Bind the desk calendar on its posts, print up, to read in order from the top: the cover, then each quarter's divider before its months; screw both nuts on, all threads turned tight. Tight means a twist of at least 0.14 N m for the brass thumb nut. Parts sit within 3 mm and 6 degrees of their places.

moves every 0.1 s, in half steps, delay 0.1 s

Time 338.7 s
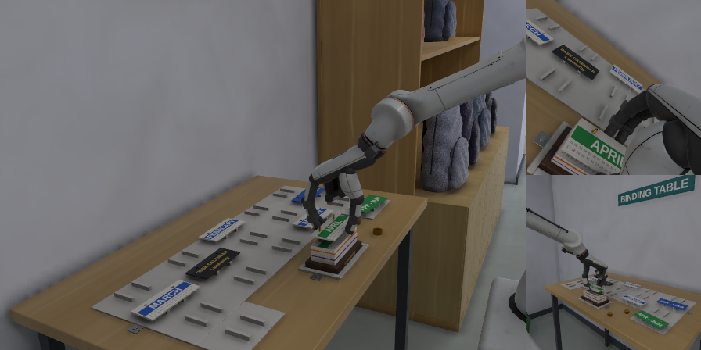C517 R535615514500600499413501550054t521528677i533603678m509603677r486561579l469560572e652514457

R502510500
R500510500
R500510500
R500508500
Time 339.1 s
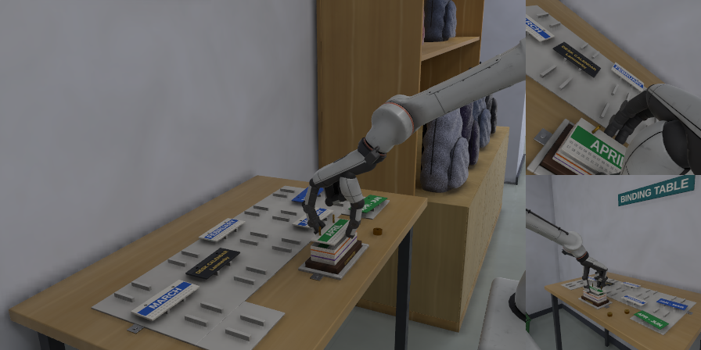C517 R535618514500600499413501550054t521528677i533603678m509603677r486561579l469560572e651514458

R502508500
R502510500
R502508500
hold
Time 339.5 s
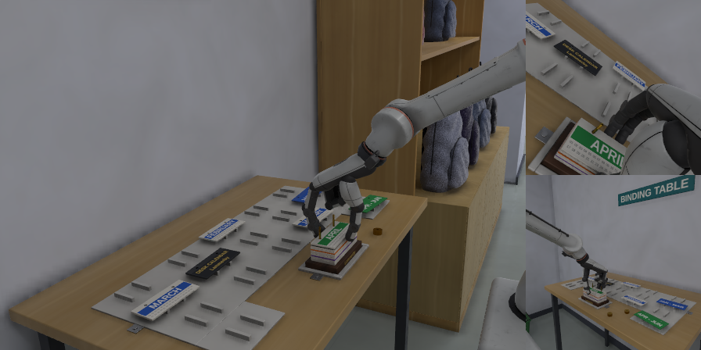C517 R535620514500600499413501550054t521528677i533603678m509603677r486561579l469560572e650514458

hold
R500502500t500506499i500497500m500498500
Rt500502500i500499500m500499500
Rt500499500i500501500m500501500
R502496500t500499500i500501500
R502486500t500498500i500502500m500502500
R502470502t500498500i500503500m500503500
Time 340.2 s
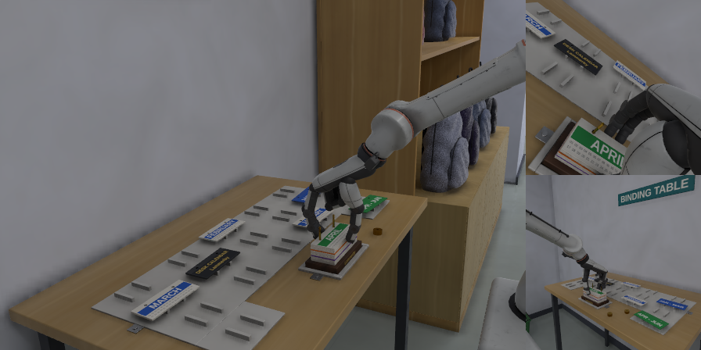C517 R535620514500600499413501550057t521526677i534604678m509604677r486561579l469560572e650514458

R502442502t500497500i500503500m500504500
R504424509i500503500r500499502l500499502
R521434539500502500500t501499500i500502500r500497509l501497508
R535456570498504500500i500502500r500498506l501498505
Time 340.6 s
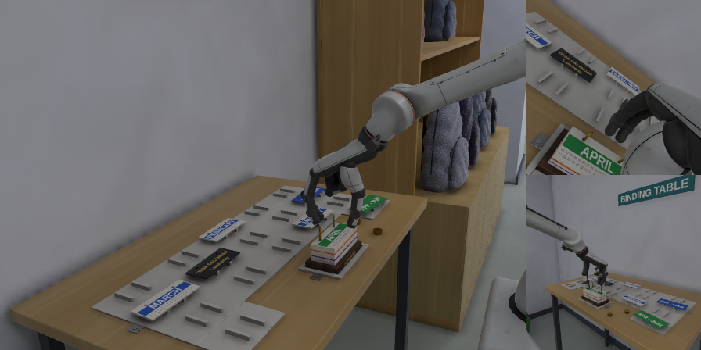C517 R535609515500600500413500550063t521523677i534607678m509608678r486561579l469560572e654514456

R544478590498504500500r500496506l501498508
R548494599500504498500r500497505l501499506
R549502597502504498500
R549502597502504500500m499501500
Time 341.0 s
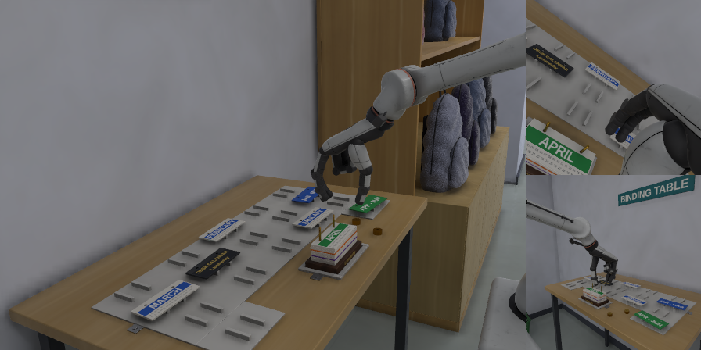C517 R544604533500600498415501552064t521523677i534609678m509608678r486556588l469556581e650514454

R549508595502504500500r500501502l500499502
R550514597502506498500r500501502
R549518597r500501502
R547520595502504498500r500501502
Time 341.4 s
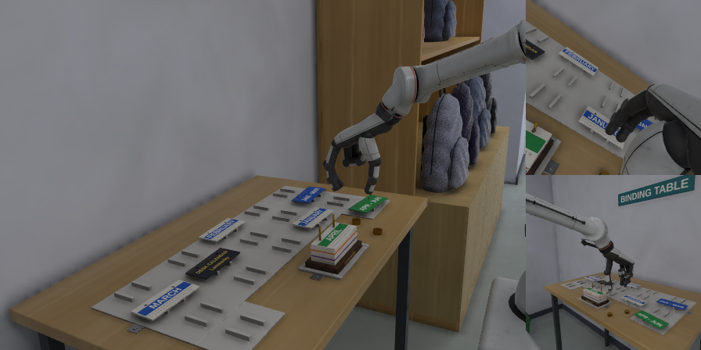C517 R554605554500600498416501555064t521523677i534609678m509609678r486556592l469555585e642513460

R547522593502506498500
R547524593
R546532590504504501500
R543540586504504501500
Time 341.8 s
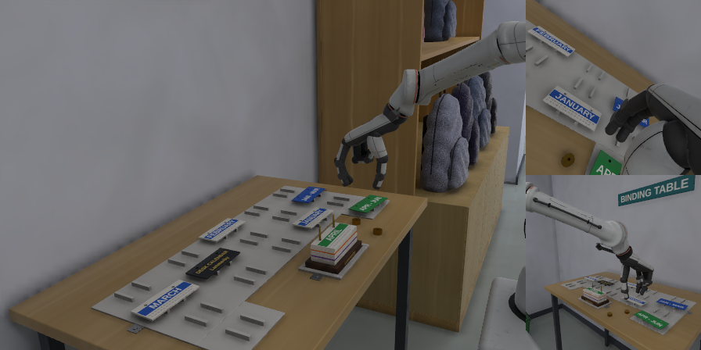C517 R563610575500600498418501557064t521523677i534609678m509609678r486557594l469555585e635513472

R536548568502504498500
R524550545502504498500
R510540522
R505528507
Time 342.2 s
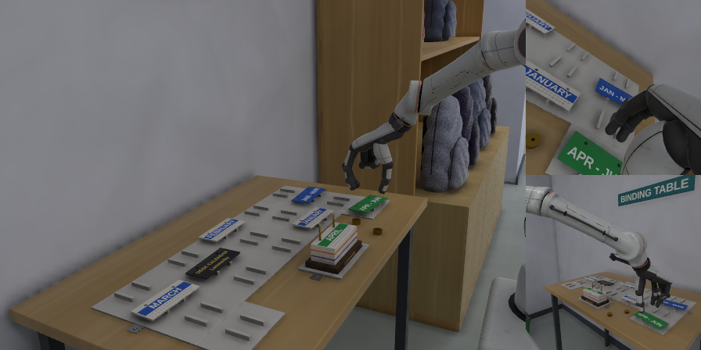C517 R571620590500600498419501559064t521523677i534609678m509609678r486557594l469555585e632516485

R500512498
R501504496502502500500
hold
hold
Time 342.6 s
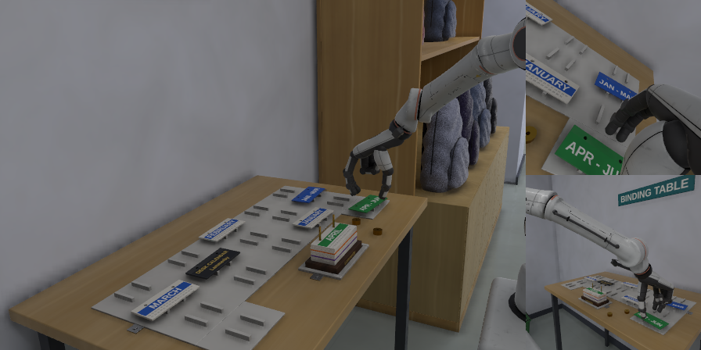C517 R571624591500600500420500560064t521523677i534609678m509609678r486557594l469555585e631516487

hold
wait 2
R498498498
hold
hold
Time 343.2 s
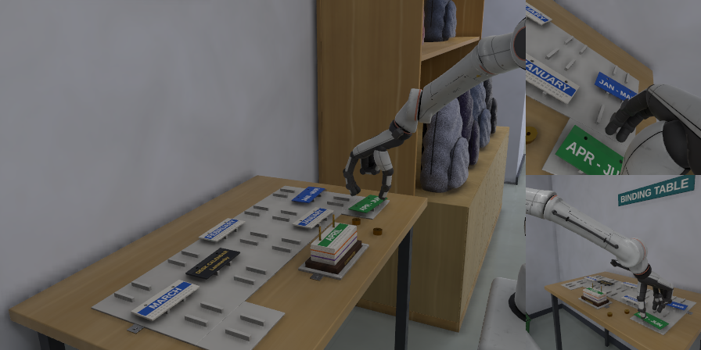C517 R571624591500600500420500560064t521523677i534609678m509609678r486557594l469555585e631516487

hold
R500506500
R500516498
R500526498
R500530498
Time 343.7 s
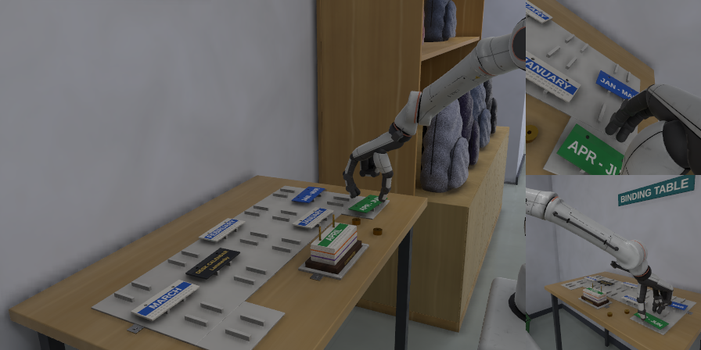C517 R571626591500600500420500560064t521523677i534609678m509609678r486557594l469555585e631516487

R500524498
R502516498
hold
hold
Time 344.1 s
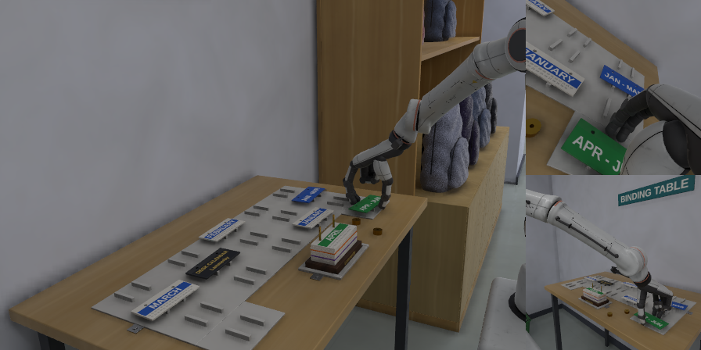C517 R571631591500600500420500560064t521523677i534609678m509609678r486557594l469555585e630517490

hold
Rt500505500i500495500m500496500
hold
Rt500505500i500495500m500496500
Rt500505500i500495500m500496500
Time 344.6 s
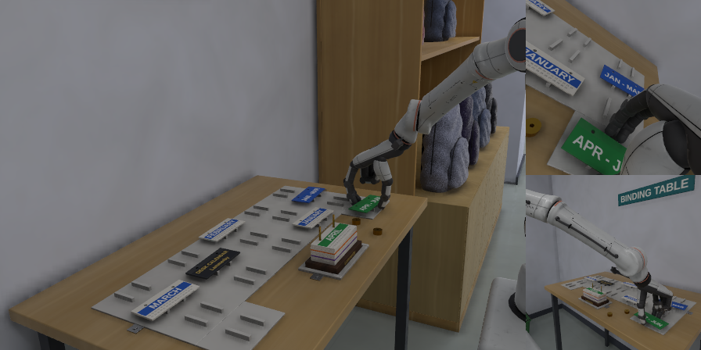C517 R571631591500600500420500560058t522527677i534605678m508606678r486557594l469555585e630517490

Rt500499500i500499500m500496500
Rm501500500
Rt500505499i500498500m501500500r500500499l501501499
Rt501510498i499496499m500499499r500500496l501501496
R500492500m500497499
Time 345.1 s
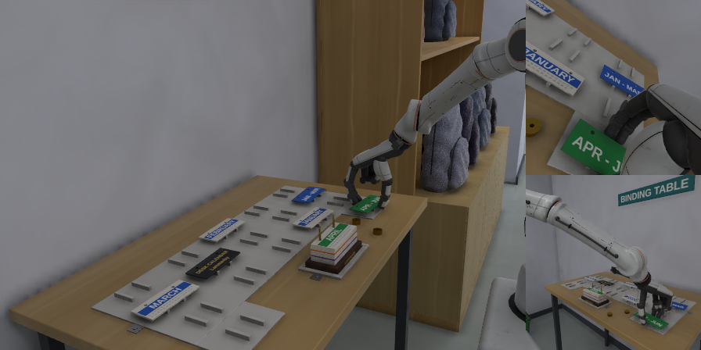C517 R571631591500600500420500560056t521526677i534604678m509604678r486557594l470555585e630517490

R500478500i499495499m500496499r500500496l501501496
R496456491500498500500t500507499r500500496l501501496
R490434478r500500496
R478430453500498500500r500501496l500501497
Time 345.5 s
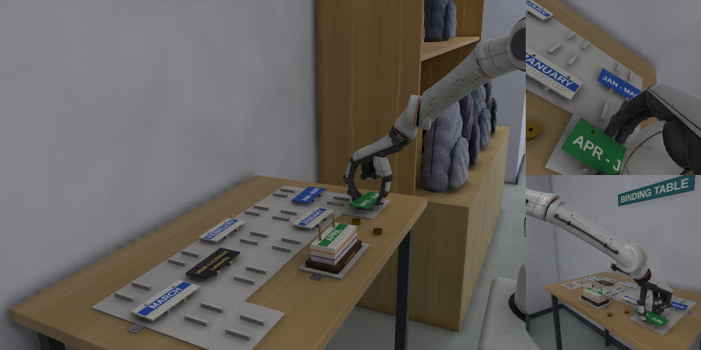C517 R571627591500600500420500560054t522528676i533604678m509604677r486557589l470557580e631516487

R465442426500496500500r499501496l500501497
R457458408500496498500
R453464403500496498500r499501496l500501497
R453468403498494500500
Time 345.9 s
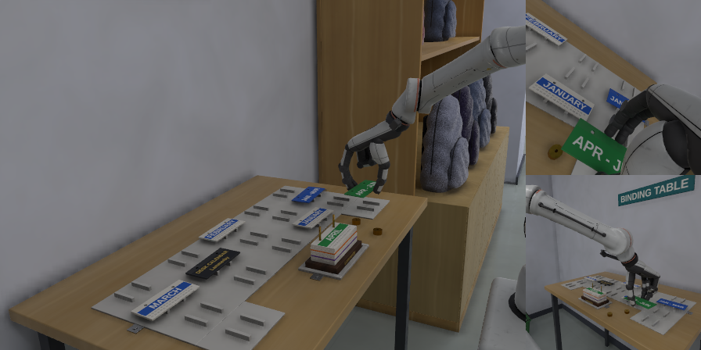C517 R564614577500600501419500558054t521528676i533603678m509604677r486558584l470558576e635513473

R453468403r500501497l500501497
R453470405498496500500
R451474403498494500500r500502498
R452486401
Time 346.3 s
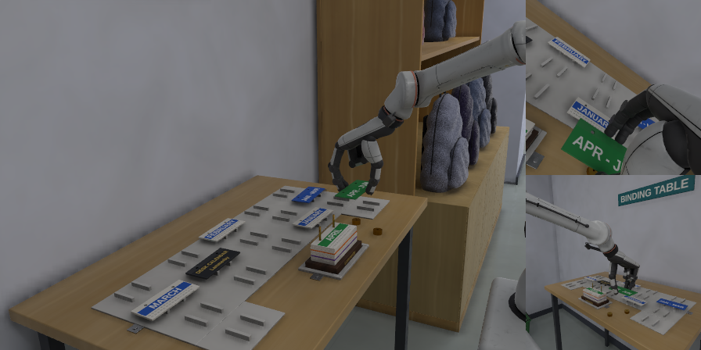C517 R554607556501600502417500556054t521528676i533603678m509604677r486559580l469559573e642513460

R452500401498496502500
R451510403498494502500
R451514403498494500500
R456514410
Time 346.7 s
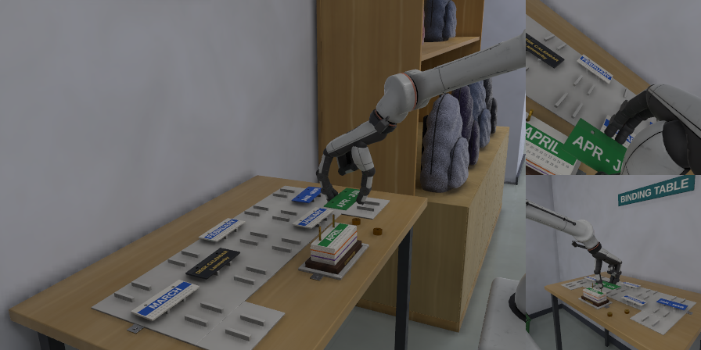C517 R544606534501600502415500553054t521528676i533603678m509604677r486560579l469559572e650514454

R462510421498496502500
R471508439
R481506462
R490504480
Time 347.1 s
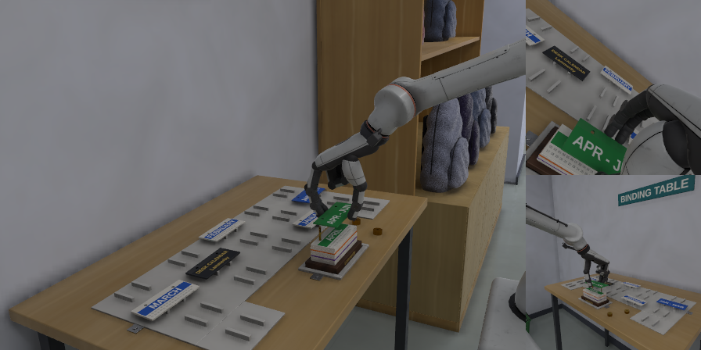C517 R536609517501600502414500551054t521528676i533603678m509604677r486560579l469559572e654514456

R497502493498498500500
hold
hold
R500498500498500502500
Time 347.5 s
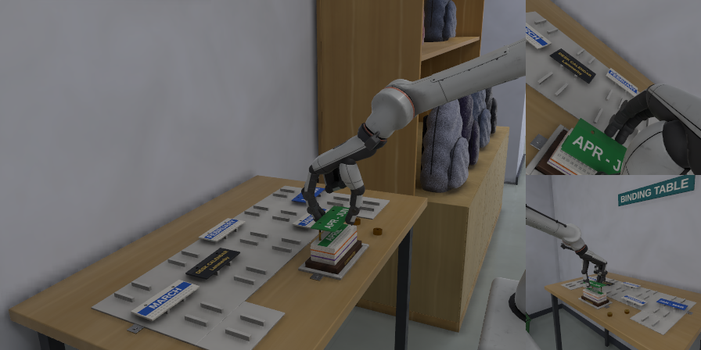C517 R535609514501600501413500550054t521528676i533603678m509604677r486560579l469559572e654514456

hold
R502500500
R502502500500502502500
R502506500499504504500
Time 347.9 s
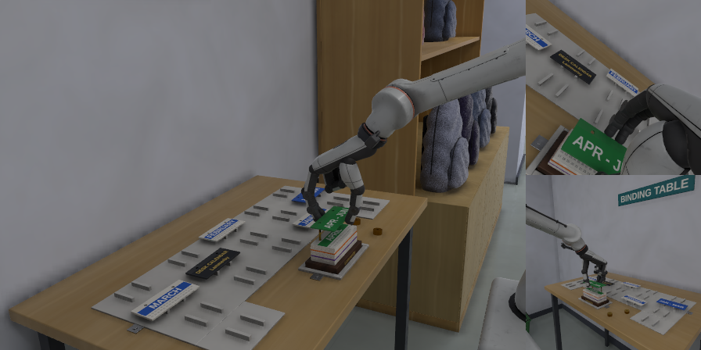C517 R535609514501600500413500550054t521528676i533603678m509604677r486560579l469559572e654514456

R502508500
R502510500
R500510500
R500510500
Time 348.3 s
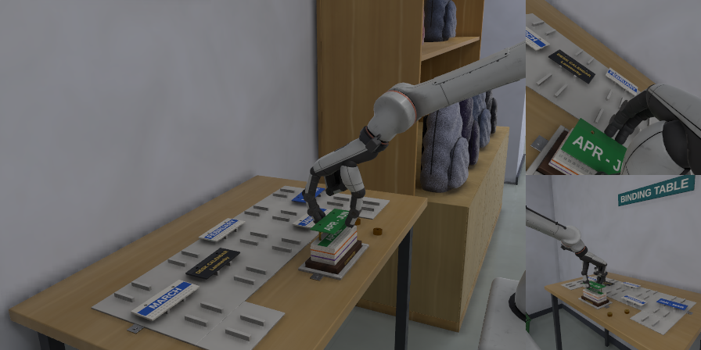C517 R535611514499600500414499552054t521528676i533603678m509604677r486560579l469559572e654514456

R502510500
R502510500
R502510500
R500508502
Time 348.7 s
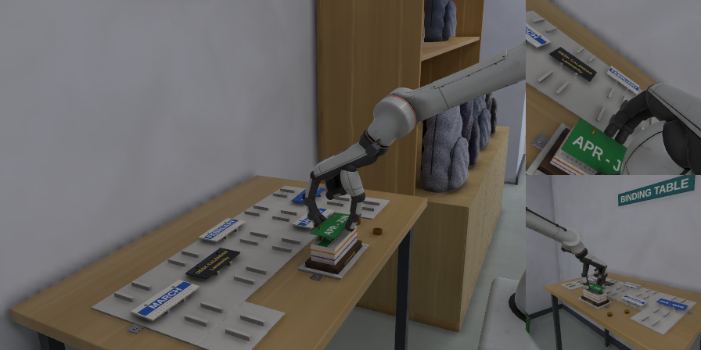C517 R535614514499600500414499551054t521528676i533603678m509604677r486560579l469559572e653514457

R500508502
R500510500
R502510500
R502510500
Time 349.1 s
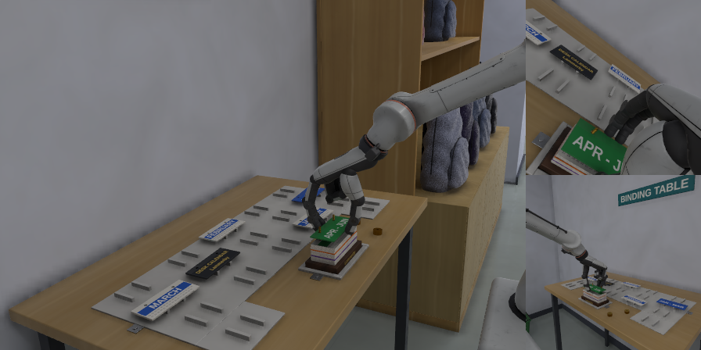C517 R535616514499600500414499551054t521528676i533603678m509604677r486560579l469559572e652514457

R502510500
R500510500
R500510500
R502508500
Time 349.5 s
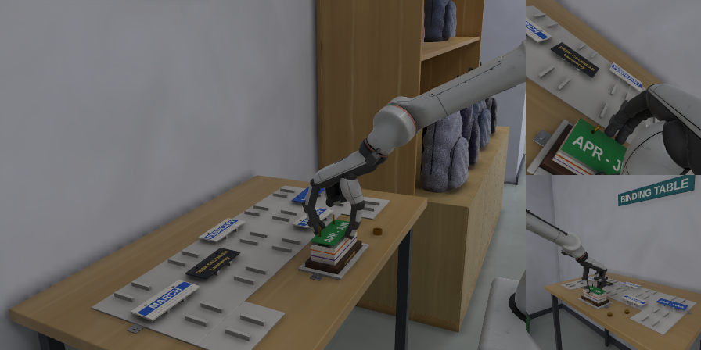C517 R535618514499600500414499551054t521528676i533603678m509604677r486560579l469559572e651514458

hold
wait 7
R500500500t501504500i500497500m499498500
R500502500t500501500i500499500m500499500
R500500500t500499500i500501500m500501500
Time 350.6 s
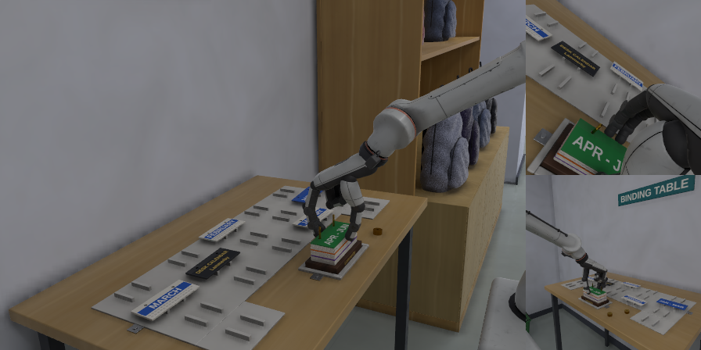C517 R535619514499600500414499551055t521527676i534603678m509604678r486560579l469559572e651514458

R502496500t500499500i500502500m501502500
R502484500t500498500i500503500m500503500
R500468500t500498500i500503500m500503500
R494444497t500498500i500503500r500499501l500499501
R481428490m500502500r500500505l501498505
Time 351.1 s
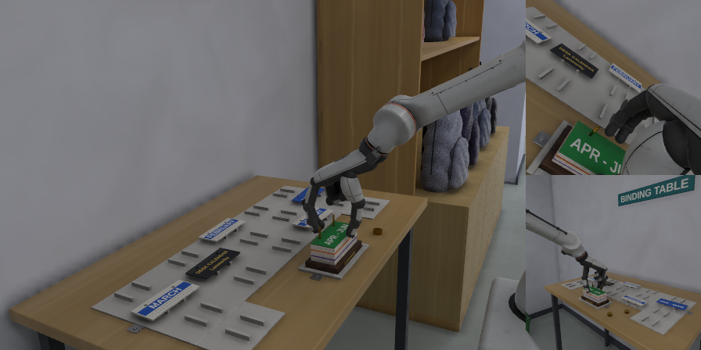C517 R535616514499600500414499551060t521526676i534606678m509607678r486560579l469559572e652514457

R451440478i500502500r500498505l500498504
R421470464i500501500r500498510l501498508
R403490455l500499505
R401498454r500499506l501500504
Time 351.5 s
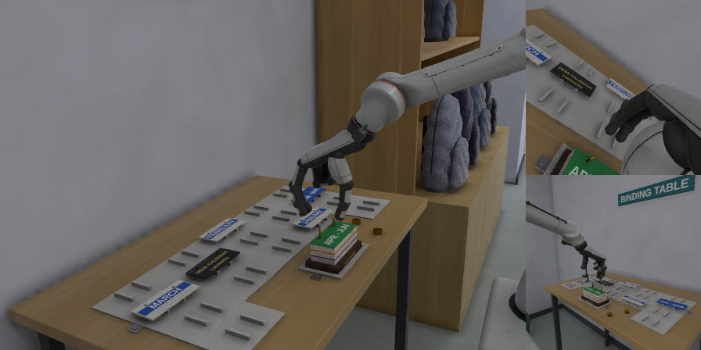C517 R525604509499600500414499552063t521525676i534609678m509609678r486558586l469557577e650513460

R401500454500500500500r500500503l501500502
R401502452r500500503l501500502
R401504452l500500502
R401508454l500499502
